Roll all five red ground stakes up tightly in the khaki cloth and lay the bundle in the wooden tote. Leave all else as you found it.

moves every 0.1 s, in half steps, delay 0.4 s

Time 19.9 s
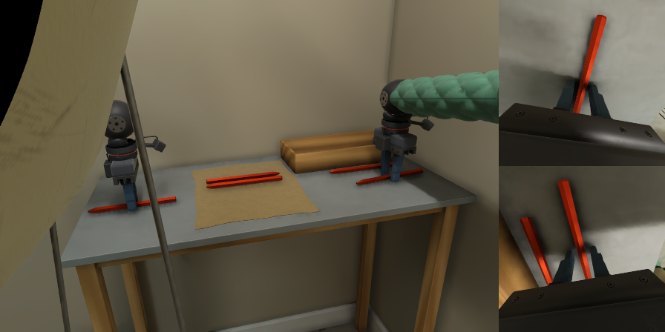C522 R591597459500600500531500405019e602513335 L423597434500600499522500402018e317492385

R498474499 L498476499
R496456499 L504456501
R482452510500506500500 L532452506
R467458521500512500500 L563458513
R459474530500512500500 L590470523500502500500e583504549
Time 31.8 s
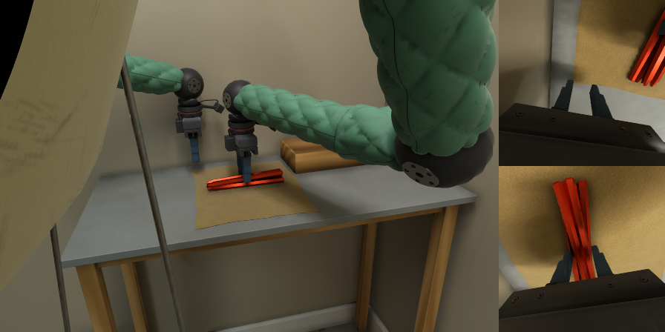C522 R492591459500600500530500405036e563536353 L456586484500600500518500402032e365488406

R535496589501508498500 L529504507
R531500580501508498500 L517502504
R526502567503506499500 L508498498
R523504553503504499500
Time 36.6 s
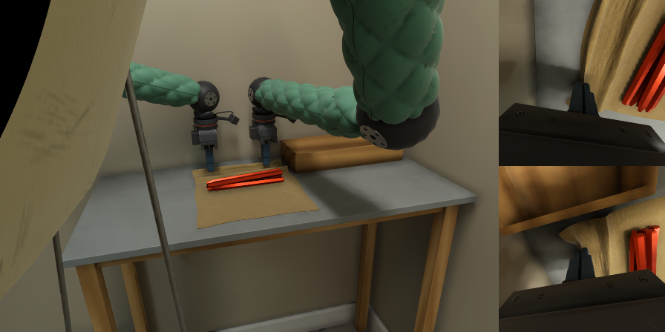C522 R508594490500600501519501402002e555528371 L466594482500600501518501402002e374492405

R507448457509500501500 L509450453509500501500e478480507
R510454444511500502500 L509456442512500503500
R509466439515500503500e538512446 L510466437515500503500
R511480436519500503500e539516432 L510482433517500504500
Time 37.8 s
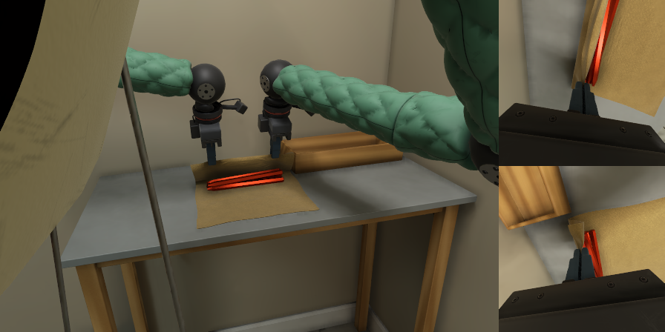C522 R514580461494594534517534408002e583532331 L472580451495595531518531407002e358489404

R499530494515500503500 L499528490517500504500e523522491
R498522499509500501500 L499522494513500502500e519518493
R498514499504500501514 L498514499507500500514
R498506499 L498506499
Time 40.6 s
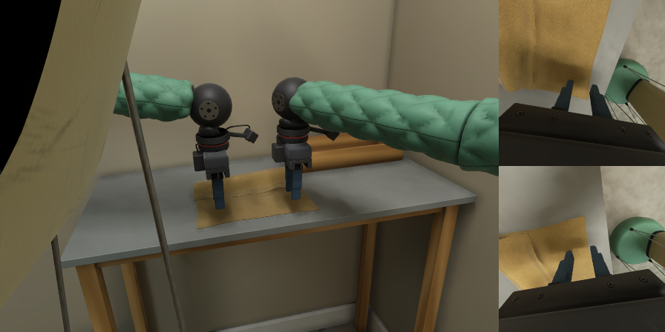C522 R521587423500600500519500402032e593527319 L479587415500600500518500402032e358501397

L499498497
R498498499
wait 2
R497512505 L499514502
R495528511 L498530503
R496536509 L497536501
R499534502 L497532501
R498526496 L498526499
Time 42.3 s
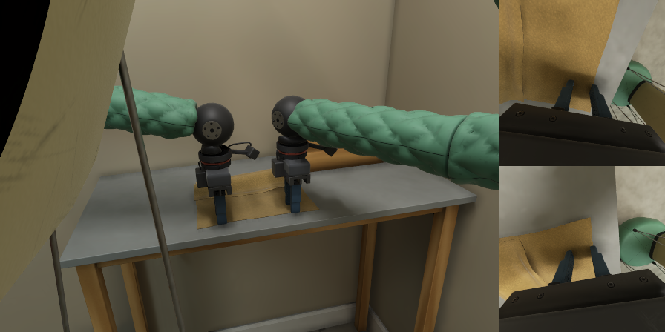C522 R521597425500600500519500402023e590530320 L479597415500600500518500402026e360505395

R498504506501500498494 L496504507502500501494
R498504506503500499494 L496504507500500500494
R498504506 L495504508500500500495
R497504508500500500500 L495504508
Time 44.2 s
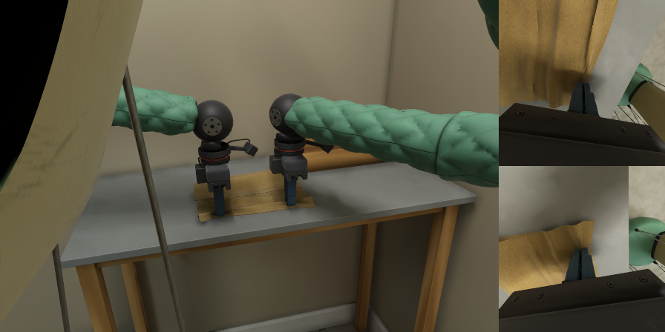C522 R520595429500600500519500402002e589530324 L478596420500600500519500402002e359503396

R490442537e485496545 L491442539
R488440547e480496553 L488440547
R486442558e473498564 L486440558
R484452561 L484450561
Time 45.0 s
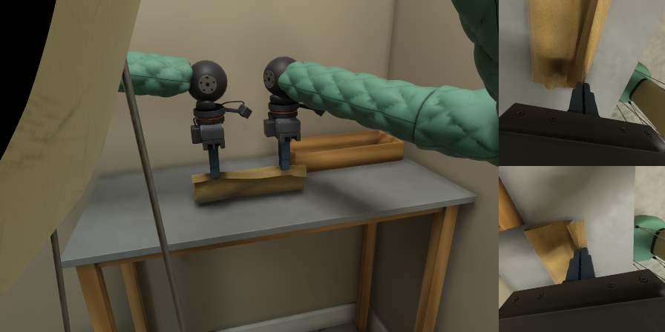C522 R517576444500600500519500402001e584529339 L475575435500600500519500402002e356491403

R483502575 L483504575
R483516570 L483522570
R485532564 L484538561
R489542553 L487550549e546516499
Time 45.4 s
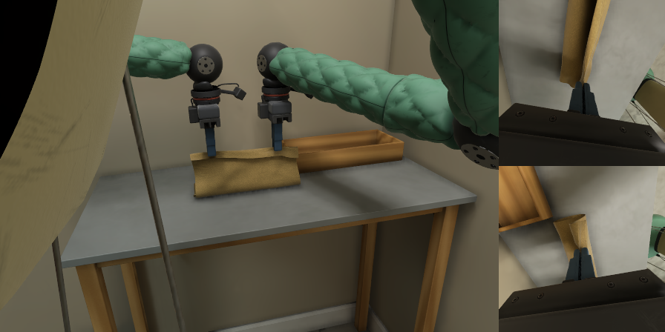C522 R514571459500600499519499402001e578528350 L472570450500600500519500402002e357486406

R492546535 L494554532
R493546522 L494550520
R495542511 L495544508
R497534505 L496538502
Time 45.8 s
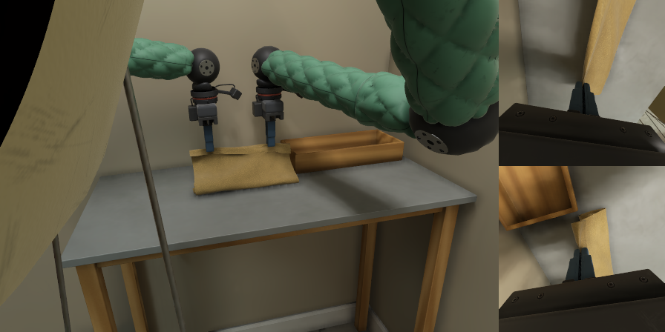C522 R511577476500600500519500402001e567527363 L469576467500600499519499402002e364487406

R497526501 L498528499
R498518499500500500514 L498518499502500501514
R498510499 L498510499
hold
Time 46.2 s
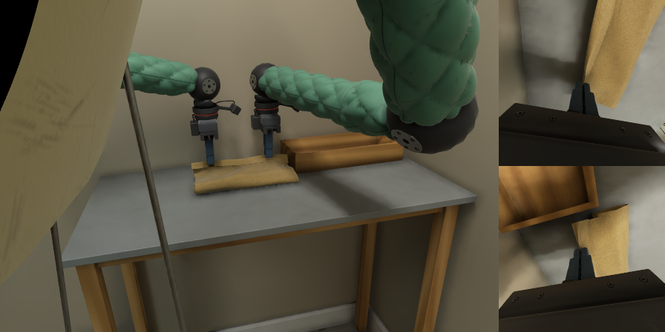C522 R510586481500600500519500402001e563528365 L468586472500600500519500402002e367491405

hold
hold
R498494503 L498494503
R495492511 L495492511
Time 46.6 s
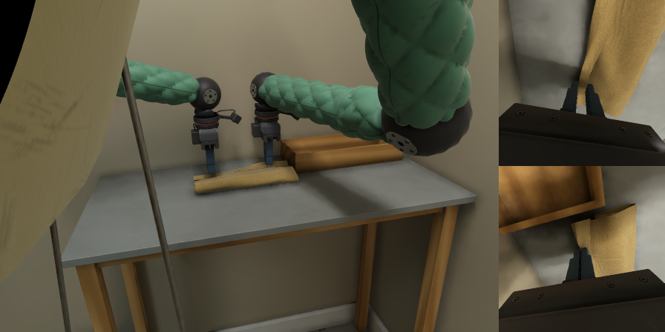C522 R510591482500600500519500402015e561529365 L468592472499600500519500402016e370493404

R494486517 L494488517
R494480520e471496529 L494480520
R497468512 L495466511e515484510
R495456497500500500540 L496452499e502480511
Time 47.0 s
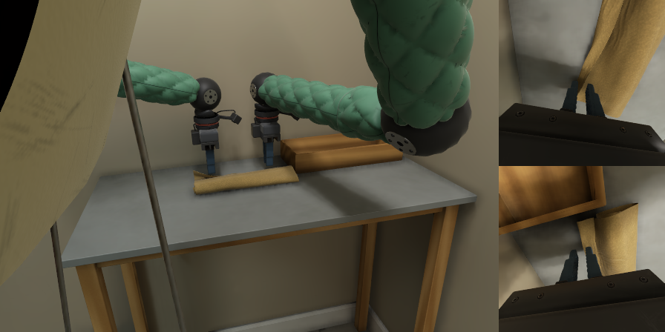C522 R509591483500600500519500402015e561528367 L468591473499600500519500402016e370493404

R482454472500500500540 L487436487e482476510
R465462444500500500540 L474424471498500499540e460474507
R451476425500500500540 L451422454500500500540
R446490417500500500528 L434432436500500500540
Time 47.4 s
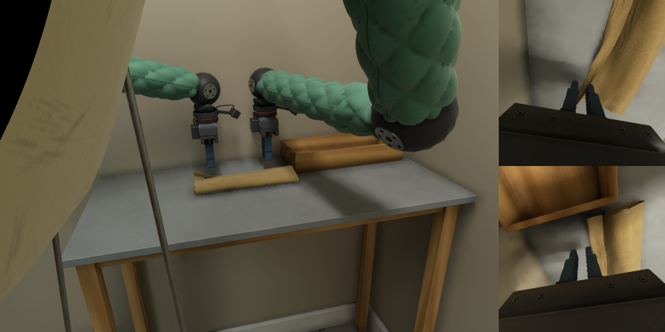C522 R509586486500600500519500402015e560527369 L467587477499600500519500402016e369489406

R451502425 L422452425498500499540
R460506441 L416468419498500499524e406490472
R469508456 L414486416e408494466
R479508470 L420496422e417502463
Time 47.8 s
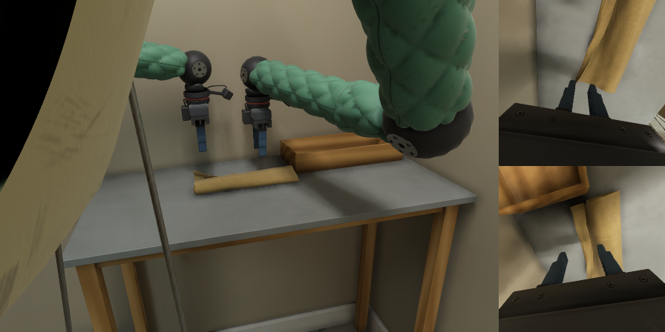C522 R502580476500600500519500402064e562530363 L462573471500600501519501402035e357484407

R491504485 L430504431e432504465
R497498493 L441506440
L459506457
L471506471
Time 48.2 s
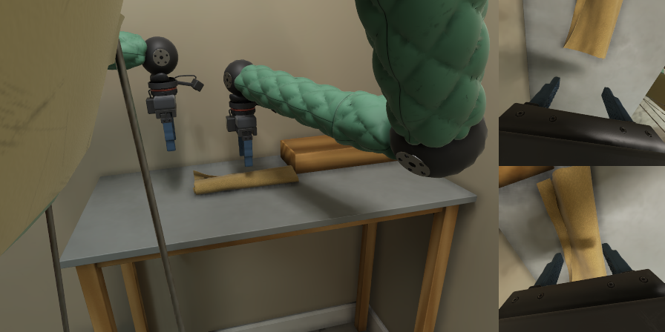C522 R493581463500600500519500402073e562534356 L444565454500600501519501402080e333481400

L484502485
hold
L499498497
hold
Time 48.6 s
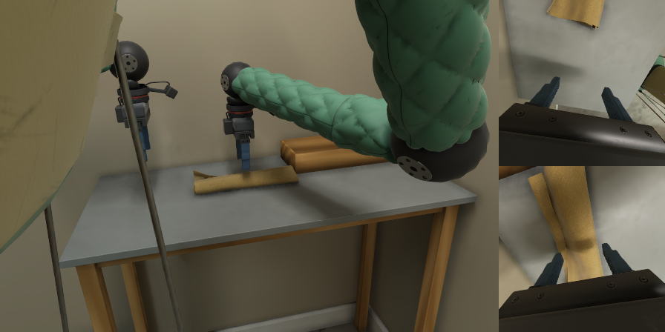C522 R492582461500600500519500402073e562535355 L432567442500600500519500402080e319481393

R499500497
R501520496
R499542494
R498552496
R499554497
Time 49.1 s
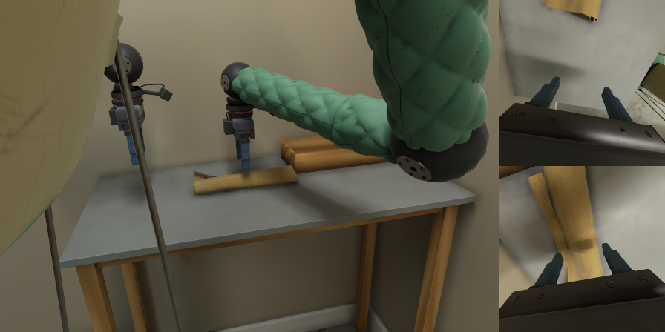C522 R492582461500600500519500402073e562535355 L430567441500600500519500402080e317481392

R501540498
R499522497
R498506499
hold
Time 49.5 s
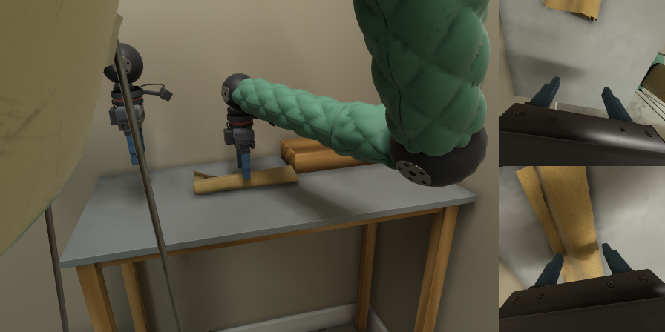C522 R492592461500600500519500402073e561537354 L430567440500600500519500402080e317481392

hold
R498498496500500500497
hold
R498496499
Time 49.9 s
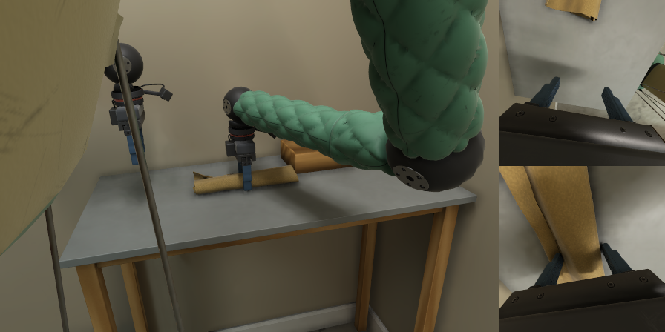C522 R492597461500600500519500402073e560537353 L430567441500600500519500402080e317481392

R498496499500500500497
hold
R499498497501500498497
hold
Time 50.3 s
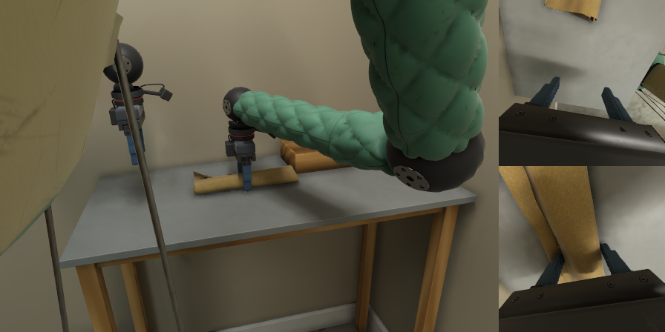C522 R492597461500600500519500402070e560537353 L430567440500600500519500402080e317481392

R499496497500500500497
hold
R498498499500500500497
R498498499
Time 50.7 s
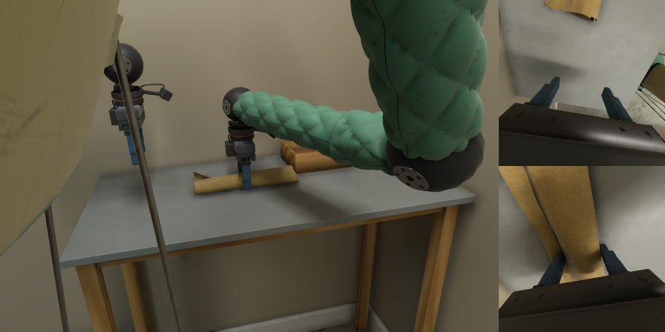C522 R492597461500600500519500402064e560537353 L430567441500600500519500402080e317481392

R499496497500500500497
R499496497
R498498499500500500497
hold
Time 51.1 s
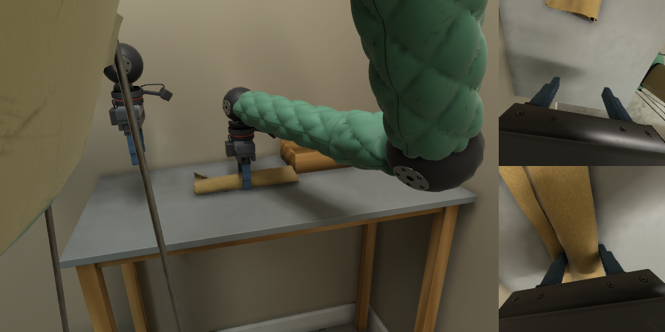C522 R492597461500600500519500402058e560537353 L430567440500600500519500402080e317481392

R499496497
R499496497500500500497
hold
R498494499500500500497
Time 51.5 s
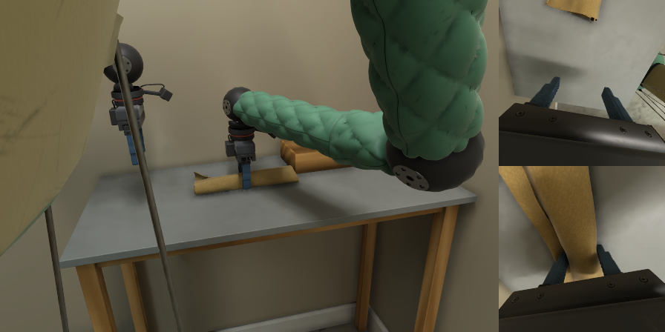C522 R492597461500600500519500402052e560537353 L430567440500600500519500402080e317481392

hold
R499496497500500500497
R499496497
R499494497501500498497
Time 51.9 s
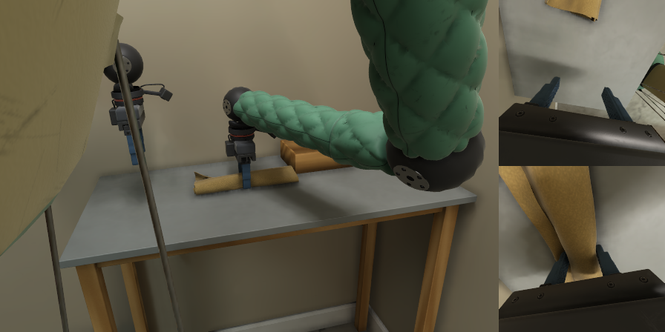C522 R492596461500600500519500402047e560537353 L430567441500600500519500402080e317481392

R498492499501500498497
R497492498500500500497
R498490496500500500497
R499490497500500500497
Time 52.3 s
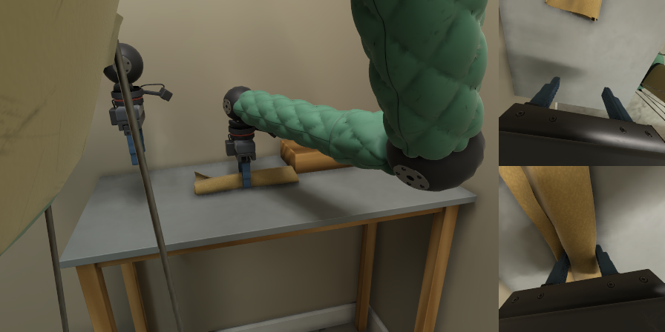C522 R492596461500600500519500402046e560537353 L430567440500600500519500402080e317481392

R498492499500500500497
R498492499500500500497
R499492497500500500497
R499492497500500500497
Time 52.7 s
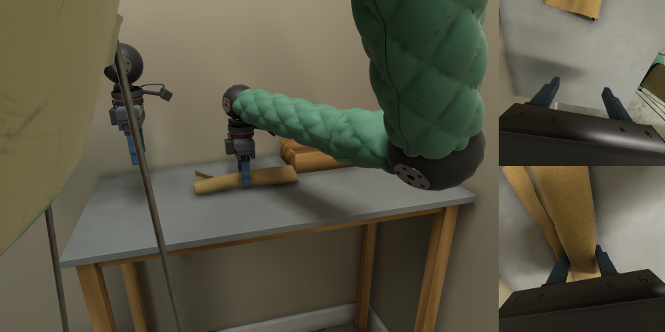C522 R492595460500600500519500402046e560537353 L430567440500600500519500402080e317481392

R499492497500500500497
R498492499500500500497
R498490499500500500497
R499490497500500500497
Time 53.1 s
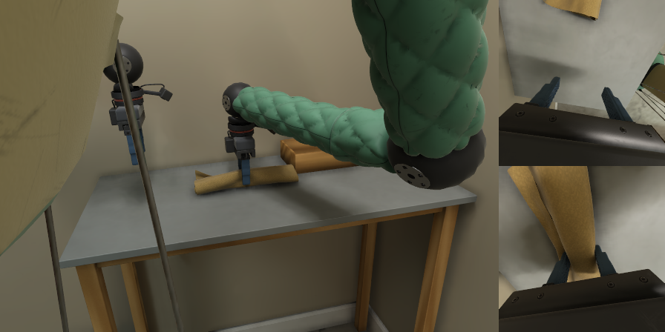C522 R492594461500600500519500402043e561537354 L430567441500600500519500402080e317481392

R499492497500500500497
R499496497500500500497
R499496497501500498497
R499496497501500498497
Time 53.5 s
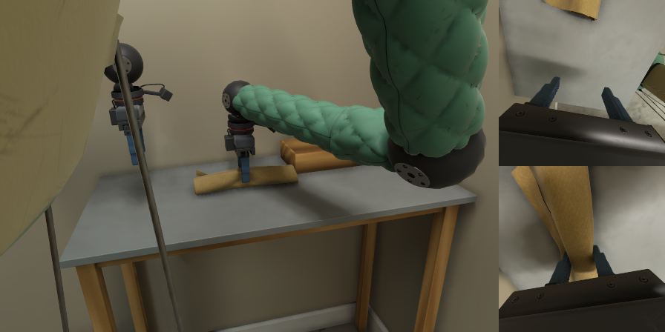C522 R492593461500600500519500402037e561536354 L430567441500600500519500402080e317481392

R498496499500500500497
hold
R499496497500500500497
hold
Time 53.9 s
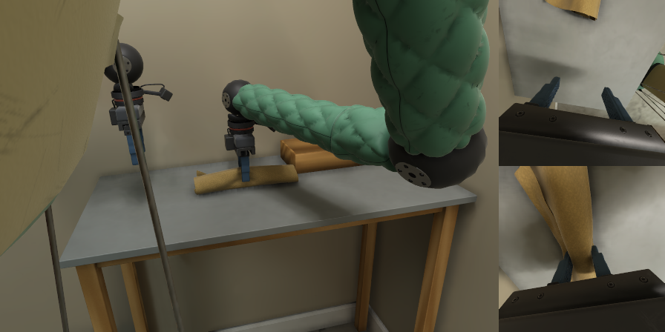C522 R492592460500600500519500402033e561536354 L430567440500600500519500402080e317481392

R499496497500500500497
R498494499
hold
R498494499500500500497
